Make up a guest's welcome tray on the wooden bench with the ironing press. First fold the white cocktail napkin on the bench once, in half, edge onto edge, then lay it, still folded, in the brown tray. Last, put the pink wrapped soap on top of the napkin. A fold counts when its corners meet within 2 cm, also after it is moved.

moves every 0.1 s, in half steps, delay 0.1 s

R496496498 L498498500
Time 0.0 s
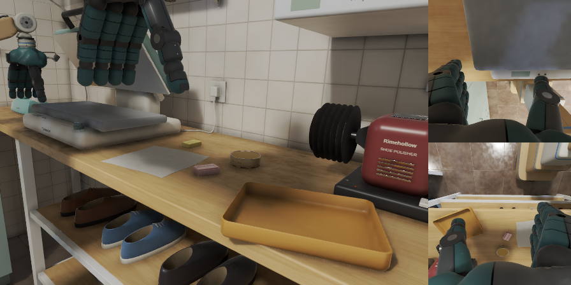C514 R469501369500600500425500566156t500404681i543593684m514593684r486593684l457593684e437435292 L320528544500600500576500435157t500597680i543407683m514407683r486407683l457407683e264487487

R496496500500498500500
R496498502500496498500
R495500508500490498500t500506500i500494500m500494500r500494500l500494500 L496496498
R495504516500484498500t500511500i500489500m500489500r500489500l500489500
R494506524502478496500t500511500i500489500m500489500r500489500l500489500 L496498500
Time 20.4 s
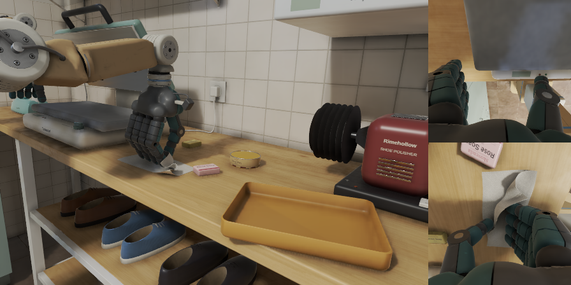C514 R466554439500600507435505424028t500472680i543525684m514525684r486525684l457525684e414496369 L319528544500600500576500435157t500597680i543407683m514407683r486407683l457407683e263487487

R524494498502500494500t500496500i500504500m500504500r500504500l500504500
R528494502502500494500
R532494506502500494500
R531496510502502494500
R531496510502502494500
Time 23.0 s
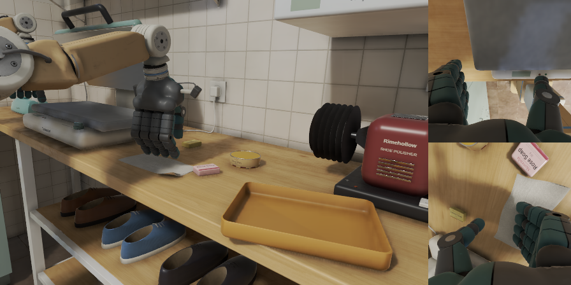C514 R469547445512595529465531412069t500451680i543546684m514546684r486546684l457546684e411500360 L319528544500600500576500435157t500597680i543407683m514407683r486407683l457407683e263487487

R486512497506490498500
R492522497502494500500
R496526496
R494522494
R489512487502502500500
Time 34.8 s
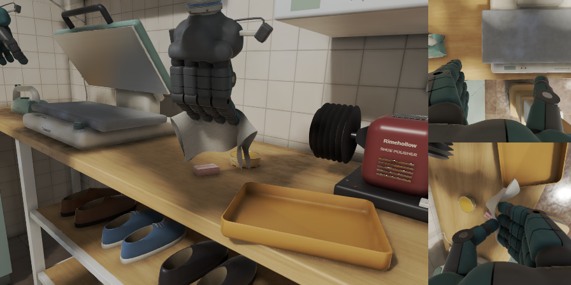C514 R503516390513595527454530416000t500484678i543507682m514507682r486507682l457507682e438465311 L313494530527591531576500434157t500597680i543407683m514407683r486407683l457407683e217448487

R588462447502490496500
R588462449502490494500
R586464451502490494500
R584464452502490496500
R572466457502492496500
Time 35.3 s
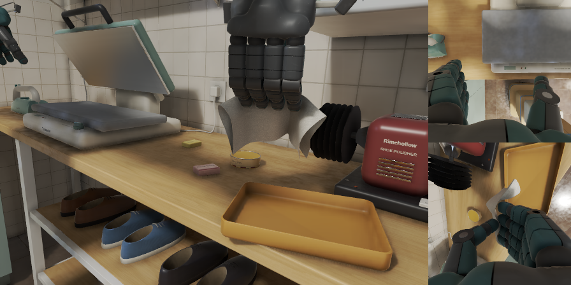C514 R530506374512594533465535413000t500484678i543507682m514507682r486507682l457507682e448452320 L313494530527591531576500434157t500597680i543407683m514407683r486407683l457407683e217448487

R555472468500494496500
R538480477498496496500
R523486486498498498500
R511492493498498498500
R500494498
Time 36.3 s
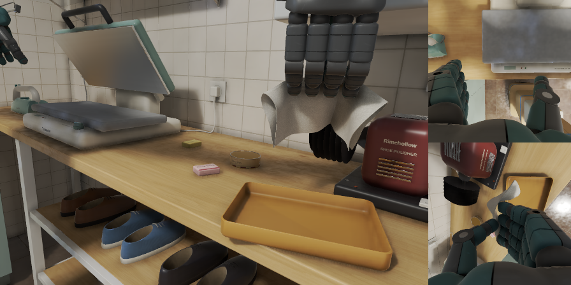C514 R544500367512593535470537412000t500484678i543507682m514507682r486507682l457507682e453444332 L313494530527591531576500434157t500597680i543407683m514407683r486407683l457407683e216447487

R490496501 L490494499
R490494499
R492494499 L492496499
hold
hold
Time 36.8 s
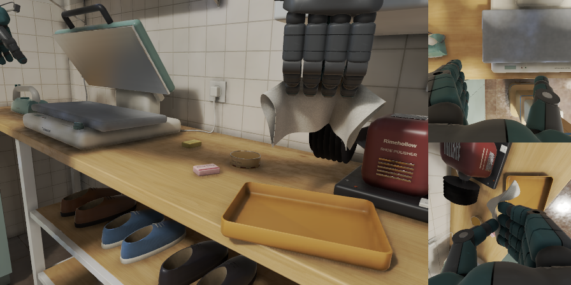C514 R543500367512593535470537412000t500484678i543507682m514507682r486507682l457507682e453445330 L313493530527591531576500434157t500597680i543407683m514407683r486407683l457407683e215445487

hold
R494500500 L494502500
R494514498e503516512 L494514500e510538503
R494530498e503532512 L494530500e510552503
R494542500e503542512 L496544500e510566501
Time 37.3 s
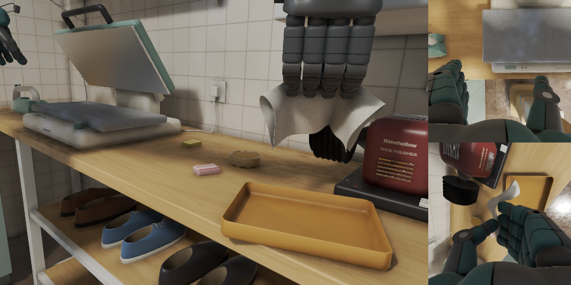C514 R543503367512593535470537412000t500484678i543507682m514507682r486507682l457507682e453448331 L312496530526591531576500434157t500597680i543407683m514407683r486407683l457407683e216449487

R496546502e503544512 L496550500e510574499
R494542500e503544512 L494544500e508564501
R494538500e503540510 L494538500e508556503
R494534498e503538510 L494536498e508554503
R494534500e503538510 L494536498e508556503
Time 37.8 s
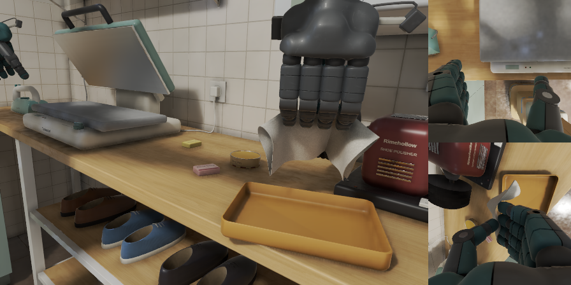C514 R543515367512593535470537412000t500484678i543507682m514507682r486507682l457507682e453458331 L313508530526591531576500434157t500597680i543407683m514407683r486407683l457407683e216460487

R494532500e503538510 L494536500e508552503
R496532500e503538510 L494534502e508550503
R496530500e503536510 L494530500e506544504
R494518500e503530508 L494520500e506530506
R494502500e503514508 Le506518506
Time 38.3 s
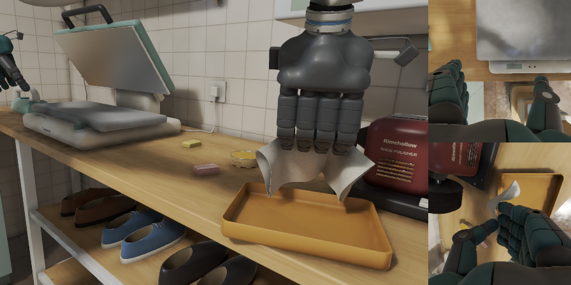C514 R543526367512593535470537412000t500484678i543507682m514507682r486507682l457507682e453470330 L313519530527591531576500434157t500597680i543407683m514407683r486407683l457407683e215469487

hold
hold
hold
hold
hold
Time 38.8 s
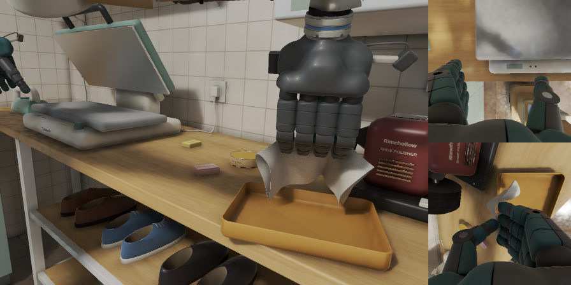C514 R543526367512593535470537412000t500484678i543507682m514507682r486507682l457507682e453471330 L312519530526591531576500434157t500597680i543407683m514407683r486407683l457407683e215469487

hold
hold
hold
hold
hold
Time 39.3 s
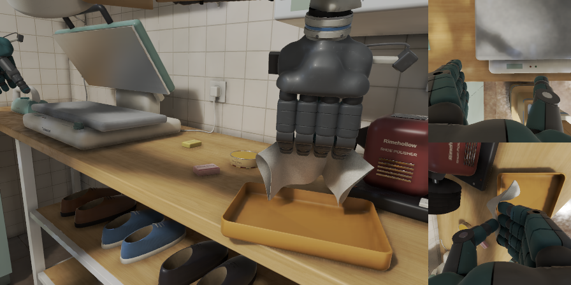C514 R543526367512593535470537412000t500484678i543507682m514507682r486507682l457507682e453471330 L312519530526591531576500434157t500597680i543407683m514407683r486407683l457407683e215469487

hold
R492504499
R490514499
R488524497
R488532497500502500500
R488534497
R490530497
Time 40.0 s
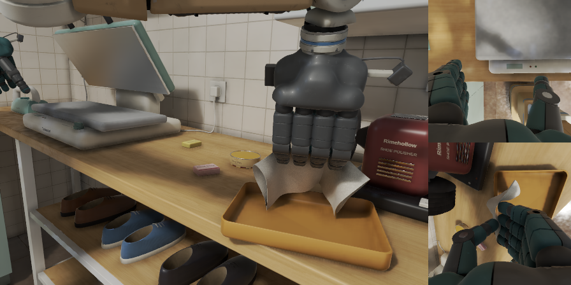C514 R542532367512593535470537412000t500484678i543507682m514507682r486507682l457507682e452474328 L312519530527591531576500434157t500597680i543407683m514407683r486407683l457407683e215469487

R490526493498500500500
R493524491t500503499
R491522487498500502500
R489520483496500502500
R488518479496500502500
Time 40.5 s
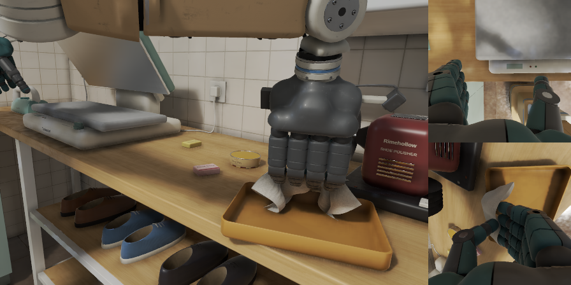C514 R540541365511594534469535412000t500484678i543507682m514507682r486507682l457507682e450477328 L312519530527591531576500434157t500597680i543407683m514407683r486407683l457407683e215469487

R488518477496500502500
R488516475494500502500
R486516475494500502500
R486516475494500502500
R488516475494500502500
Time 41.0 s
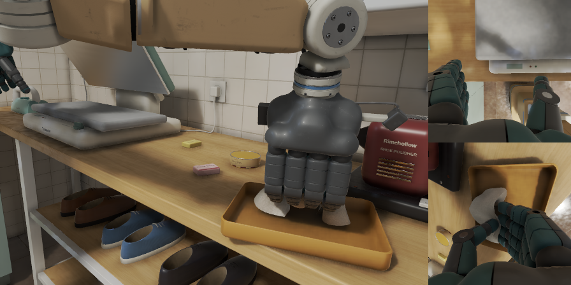C514 R538547358510595529468530410000t500484678i543507682m514507682r486507682l457507682e449479326 L312519530527591531576500434157t500597680i543407683m514407683r486407683l457407683e215469487

R488514477
R486516477496500502500
R488512477494500502500
R489510481
R491506485496500500500
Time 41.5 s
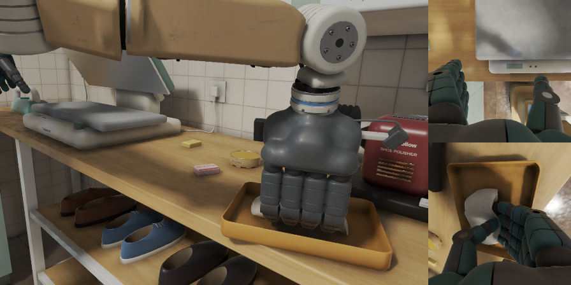C514 R536552352508597525468526409000t500484678i543507682m514507682r486507682l457507682e448481325 L312519530527591531576500434157t500597680i543407683m514407683r486407683l457407683e215469487

R491504487
hold
hold
hold
hold
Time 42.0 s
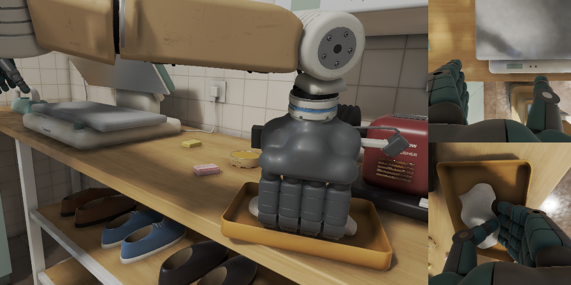C514 R535554350508597523468525408000t500484678i543507682m514507682r486507682l457507682e448481323 L312519530527591531576500434157t500597680i543407683m514407683r486407683l457407683e215469487

hold
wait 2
R496486500498500502500
R496476500494500502500
R496464500490500503500
R496456498488500503500
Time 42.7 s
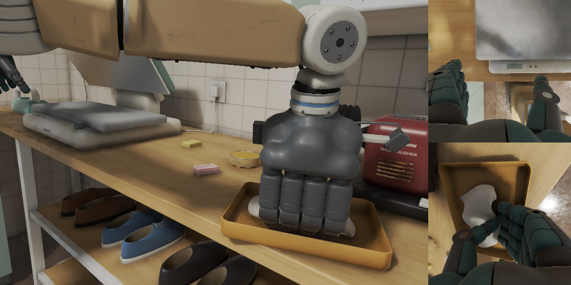C514 R535552350507597521468523408000t500484678i543507682m514507682r486507682l457507682e448481324 L312519530527591531576500434157t500597680i543407683m514407683r486407683l457407683e215469487

R496444498488500503500
R492440493486500505500
R493436489486500505500
R493434487488500505500
R493434487488500505500
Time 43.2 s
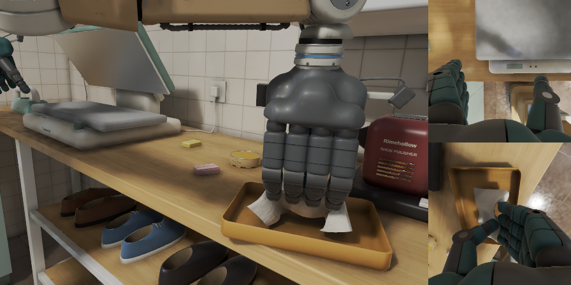C514 R535537348503600508467508406000t500484678i543507682m514507682r486507682l457507682e451474327 L312519530527591531576500434157t500597680i543407683m514407683r486407683l457407683e215469487

R491440487488500505500
R493456491492500503500
R492472495496500502500
R494486498
hold
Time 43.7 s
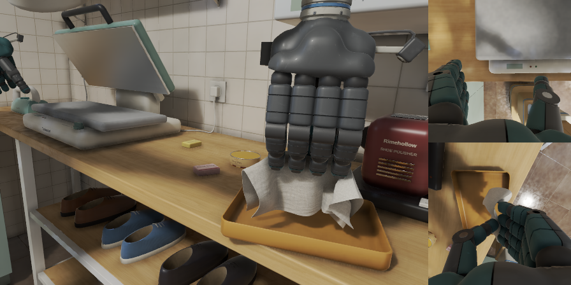C514 R534526346500600501467500406000t500484678i543507682m514507682r486507682l457507682e453469328 L312519530527591531576500434157t500597680i543407683m514407683r486407683l457407683e215469487

hold
hold
R494496500
hold
hold
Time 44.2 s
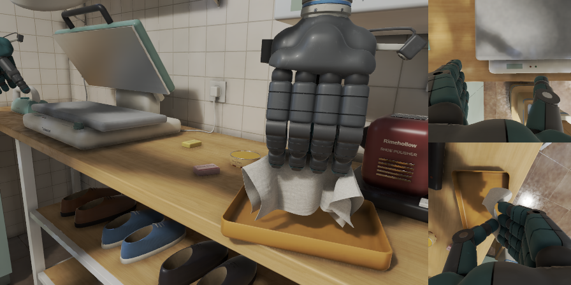C514 R534526346500600500467500406000t500484678i543507682m514507682r486507682l457507682e453469329 L312519530527591531576500434157t500597680i543407683m514407683r486407683l457407683e215469487

hold
hold
hold
hold
hold
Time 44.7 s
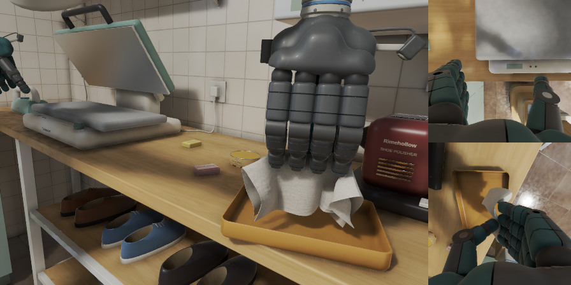C514 R534526346500600500467500406000t500484678i543507682m514507682r486507682l457507682e453469329 L312519530527591531576500434157t500597680i543407683m514407683r486407683l457407683e215469487

hold
hold
hold
hold
hold
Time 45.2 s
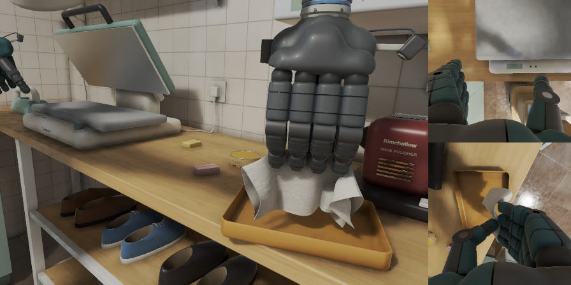C514 R534525346500600500467500406000t500484678i543507682m514507682r486507682l457507682e453469329 L312519530527591531576500434157t500597680i543407683m514407683r486407683l457407683e215469487

hold
hold
hold
hold
hold
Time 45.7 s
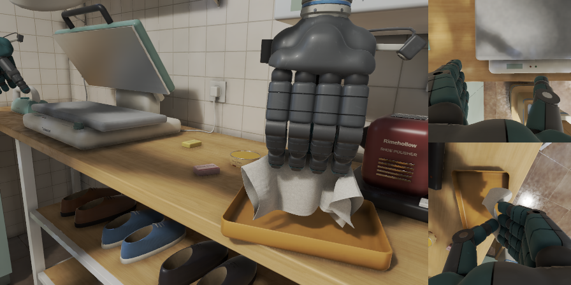C514 R534526346500600500467500406000t500484678i543507682m514507682r486507682l457507682e453469329 L312519530527591531576500434157t500597680i543407683m514407683r486407683l457407683e215469487

hold
hold
R492496493498500500500
R489496483
R483494465496500502500
R478494448494500502500
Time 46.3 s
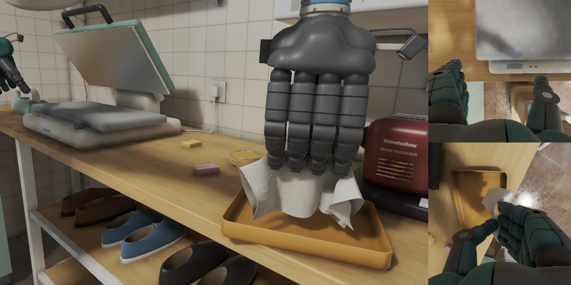C514 R532526342499600498467498405000t500484678i543507682m514507682r486507682l457507682e452469325 L313519530527591531576500434157t500597680i543407683m514407683r486407683l457407683e215469487

R477498440492500501500
R473502436492500503500
R473506436492500503500
R475512440490500503500
R480518452492500503500
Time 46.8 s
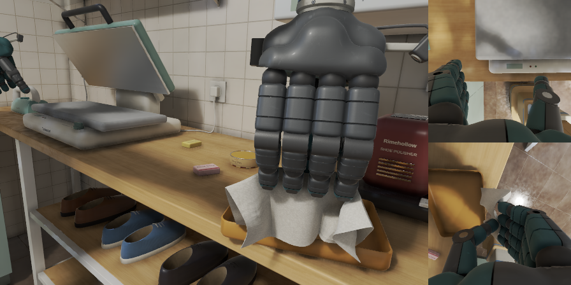C514 R527528325497599490468490406000t500484678i543507682m514507682r486507682l457507682e448469313 L312519530527591531576500434157t500597680i543407683m514407683r486407683l457407683e215469487

R485524467494502504500
R489532485
R494536500498500500500
R501530514
R504522524
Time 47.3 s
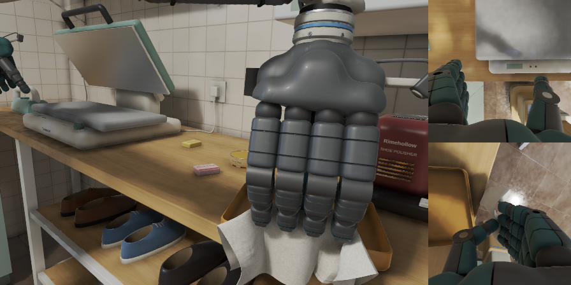C514 R525536321495599487467486406000t500484678i543507682m514507682r486507682l457507682e447472313 L312519530527591531576500434157t500597680i543407683m514407683r486407683l457407683e215469487

R507510533502500498500
R509506539
R511502543502500498500
R511502545504500498500
R511502541504500496500
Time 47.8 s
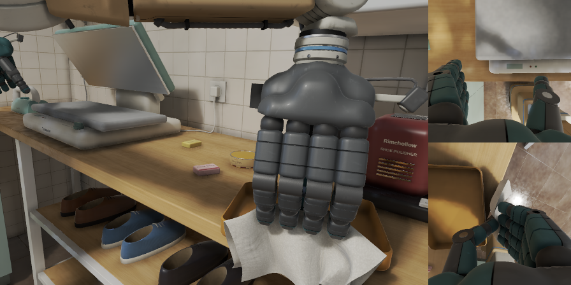C514 R529540333496599490467489406000t500484678i543507682m514507682r486507682l457507682e450476324 L312519530527591531576500434157t500597680i543407683m514407683r486407683l457407683e215469487

R509504537504500496500
R507504537504500494500
R507504537506500494500
R507504535506500494500
R507506535506498494500
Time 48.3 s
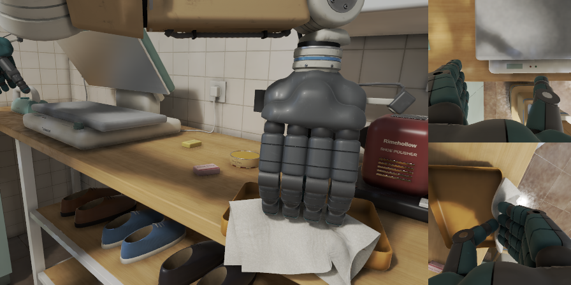C514 R533542343499600495467495406000t500484678i543507682m514507682r486507682l457507682e451477331 L312519530527591531576500434157t500597680i543407683m514407683r486407683l457407683e215469487

R506506531506500494500
R504502524506500494500
R501500518
R499498510502500498500
R498496504502500498500
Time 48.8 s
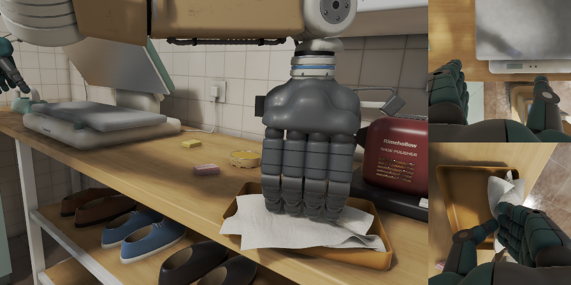C514 R535544349503600499467500406000t500484678i543507682m514507682r486507682l457507682e451478333 L312519530527591531576500434157t500597680i543407683m514407683r486407683l457407683e215469487

hold
R494496500
R494496500
hold
hold
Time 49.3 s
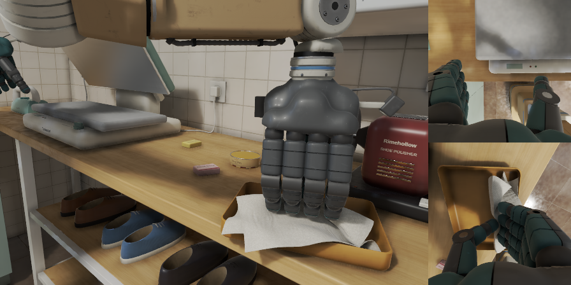C514 R535544349503600499467500406000t500484678i543507682m514507682r486507682l457507682e451478332 L312519530527591531576500434157t500597680i543407683m514407683r486407683l457407683e215469487

R496498504
R497500508502500498500
R501504516504500496500
R504508522504500494500
R504512526506500494500
R504510526506500494500
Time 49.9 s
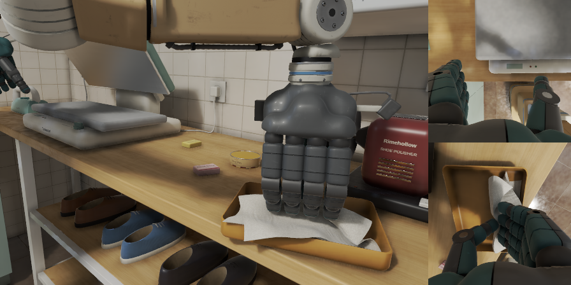C514 R536546353505600501467503406000t500484678i543507682m514507682r486507682l457507682e451479334 L312519530527591531576500434157t500597680i543407683m514407683r486407683l457407683e215469487

R504510526506500494500
R504510528506500494500
R504508526506500494500
R504506524506498494500
R504506522506498496500
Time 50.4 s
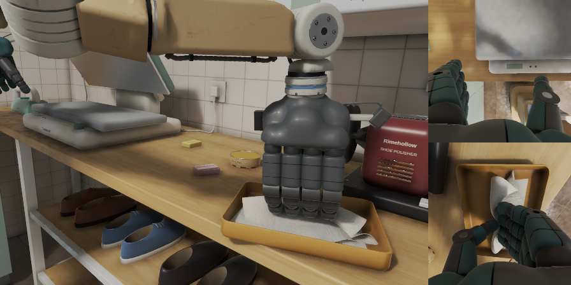C514 R538550360510599507468510406000t500484678i543507682m514507682r486507682l457507682e451481337 L312519530527591531576500434157t500597680i543407683m514407683r486407683l457407683e215469487

R504506522504500496500
R504504524504500494500
R502504524506500494500
R499502516
R499502510502500498500l500498500
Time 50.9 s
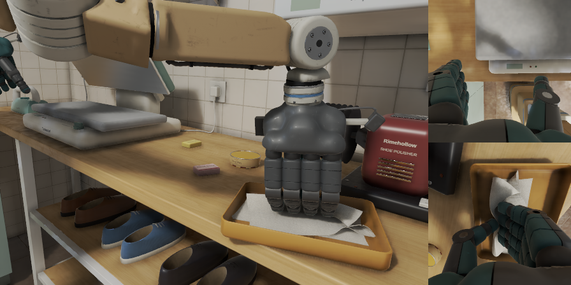C514 R541553367513598513469516406000t500484678i543506682m514506682r486506682l457506682e451481340 L312519530527591531576500434157t500597680i543407683m514407683r486407683l457407683e215469487

Ri500498500m500498500r500498500
hold
R496502500l500498500
Ri500498500m500498500r500498500
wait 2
R494498500502500500500i500498499m500498499r500498499l500498499
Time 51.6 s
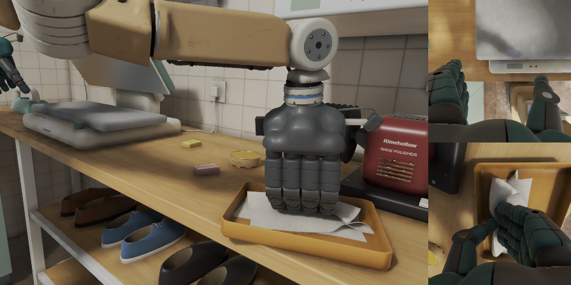C514 R541553368513598513469517406000t500483679i543505683m514505683r486505683l457505683e451481342 L312519530527591531576500434157t500597680i543407683m514407683r486407683l457407683e215469487

R490492499t500505498
R488482497504500502500
R484470495506500506500
R480460494505500508500
R478456498507500511500
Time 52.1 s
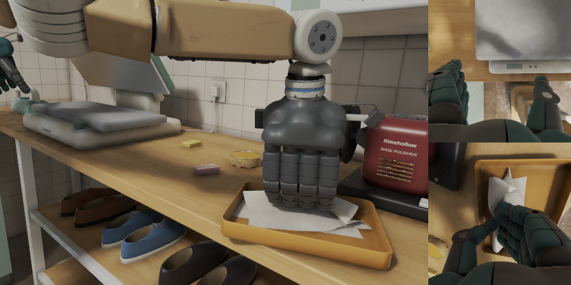C514 R539548368509598517468519407000t500483679i543505682m514505682r486505682l457505682e451480338 L312519530527591531576500434157t500597680i543407683m514407683r486407683l457407683e215469487

R476454500507500513500
R476452502507500515500
R476452504505500516500
R473452508503500516500
R473452512503500516500
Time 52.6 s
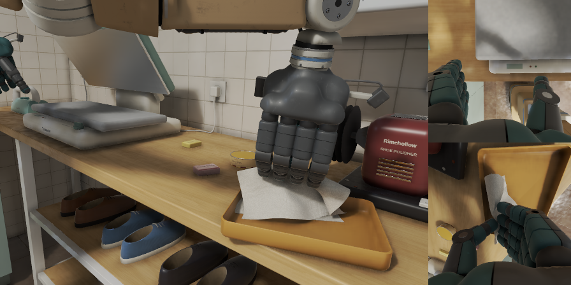C514 R533537369496597522466520408000t500483679i543505682m514505682r486505682l457505682e454472340 L312519530527591531576500434157t500597680i543407683m514407683r486407683l457407683e215469487

R471452510503500518500
R467452511502500520500
R461456513503498518500
R457460513503498518500
R457466509503500516500
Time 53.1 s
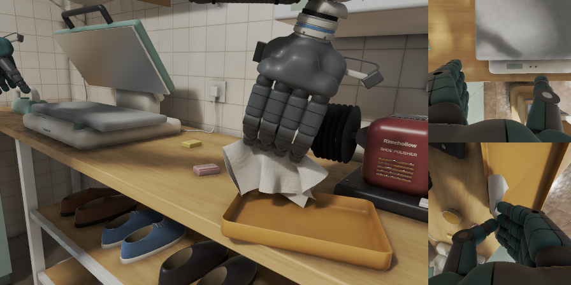C514 R526526372479594525463516408000t500483679i543505682m514505682r486505682l457505682e457462348 L312519530527591531576500434157t500597680i543407683m514407683r486407683l457407683e215469487

R455468513505500516500
R453472508505500516500
R461474509503500514500
R469482506501500510500
R477488506502500506500
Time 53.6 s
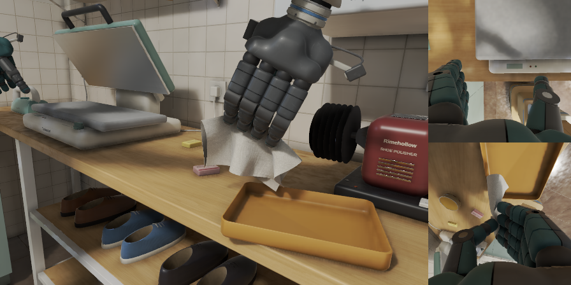C514 R517519376467590528461514409000t500483679i543505682m514505682r486505682l457505682e456463346 L312519530527591531576500434157t500597680i543407683m514407683r486407683l457407683e215469487

R484494501502500504500
hold
hold
hold
hold
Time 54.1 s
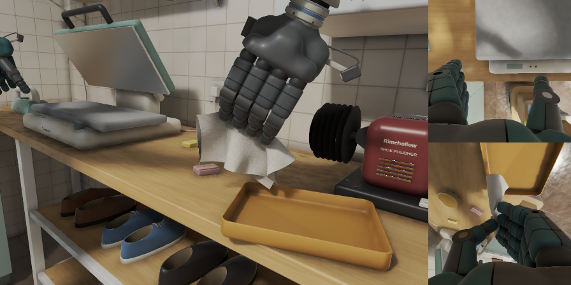C514 R516519376465589528461514409000t500483679i543505682m514505682r486505682l457505682e456463346 L312519530527591531576500434157t500597680i543407683m514407683r486407683l457407683e215469487

hold
hold
hold
hold
hold
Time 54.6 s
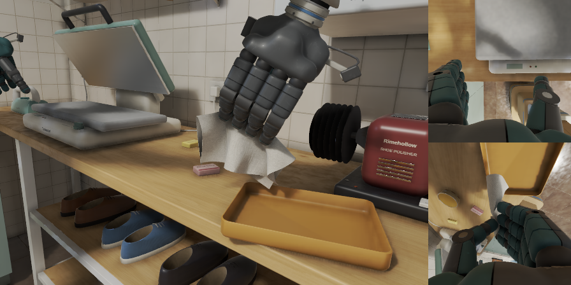C514 R516519376465589528461514409000t500483679i543505682m514505682r486505682l457505682e456463346 L312519530527591531576500434157t500597680i543407683m514407683r486407683l457407683e215469487

hold
hold
hold
hold
hold
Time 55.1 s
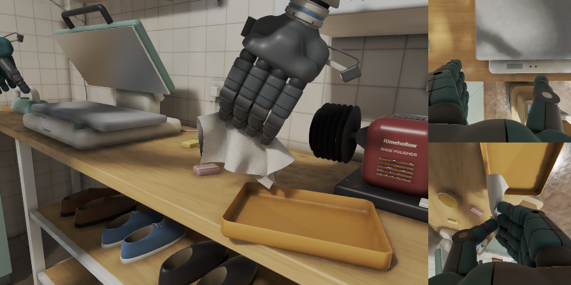C514 R516519376465589528461514409000t500483679i543505682m514505682r486505682l457505682e456463346 L312519530527591531576500434157t500597680i543407683m514407683r486407683l457407683e215469487

hold
hold
R495496492498500498500
R499498482494500494500
R506498470493498491500
R511500461489498489500
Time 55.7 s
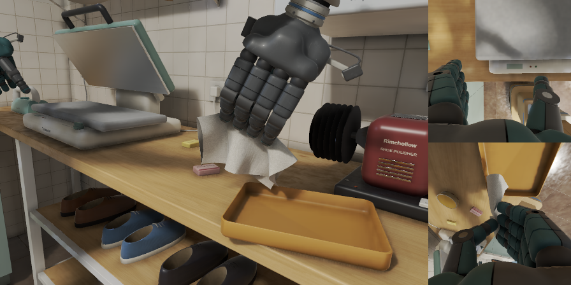C514 R517519374467591527461513409000t500483679i543505682m514505682r486505682l457505682e456464345 L312519530527591531576500434157t500597680i543407683m514407683r486407683l457407683e215469487

R518502451485498485500
R523504442481498480500
R523502438481498480500
R523502438481498480500
R525502438481496480500
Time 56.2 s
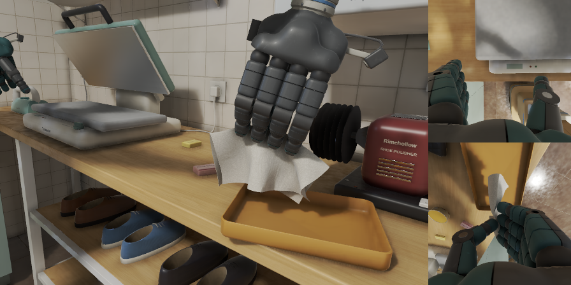C514 R523521360480597513465505407000t500483679i543505682m514505682r486505682l457505682e455466338 L312519530527591531576500434157t500597680i543407683m514407683r486407683l457407683e215469487

R525504440481496482500
R520504447483498485500
R517502457487498487500
R510500469491498489500
R506498478493500491500
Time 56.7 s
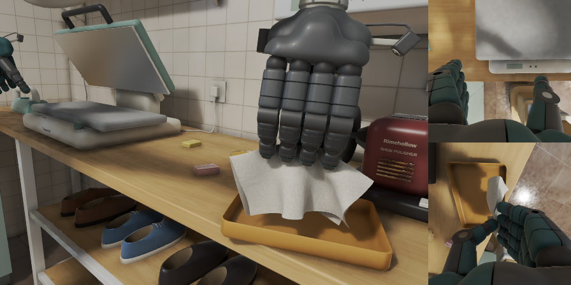C514 R531523345494600497467495406000t500483679i543505682m514505682r486505682l457505682e454468331 L312519530527591531576500434157t500597680i543407683m514407683r486407683l457407683e215469487

hold
R496496498
hold
hold
hold
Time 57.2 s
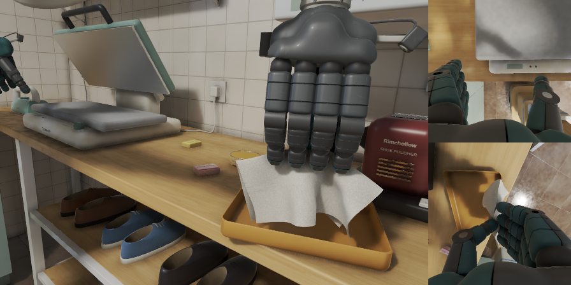C514 R532523342498600494467493406000t500483679i543505682m514505682r486505682l457505682e453468329 L312519530527591531576500434157t500597680i543407683m514407683r486407683l457407683e215469487

hold
R496496500
hold
hold
R496494500
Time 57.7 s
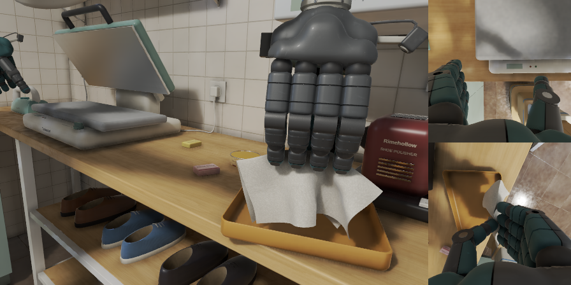C514 R532523342498600494467493406000t500483679i543505682m514505682r486505682l457505682e453468329 L312519530527591531576500434157t500597680i543407683m514407683r486407683l457407683e215469487

hold
hold
hold
hold
hold
